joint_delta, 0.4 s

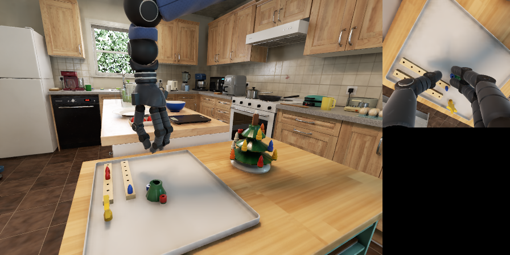R joints 114 11 -124 89 -64 26 -27, 814 -5 127, -5 -4 -100, -98 -21 6, 18, tips 0 -21 176, 15 20 178, -15 19 178. Torso joints 663. Base. Camera 370 261 318, 69 -67 -26, -69 -72 3

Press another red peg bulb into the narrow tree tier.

R467409491375511527450499t500500499i500501500m500500500 B500500500
